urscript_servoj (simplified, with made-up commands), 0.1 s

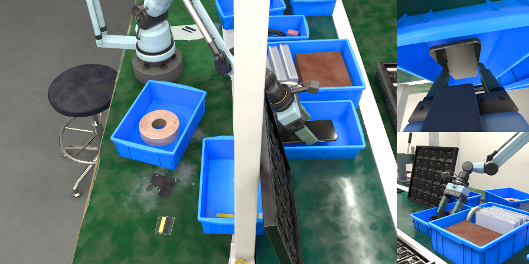R joints -51 41 133 29 69 123, 255 468 53, -12 56 -82, -98 -21 0, 72. Camera 1104 389 927, -67 -17 -73, -18 98 -6
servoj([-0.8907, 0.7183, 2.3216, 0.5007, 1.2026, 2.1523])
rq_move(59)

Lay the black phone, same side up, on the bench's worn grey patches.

servoj([-0.8863, 0.5978, 2.2106, 0.5042, 1.2035, 2.1477])
rq_move(85)
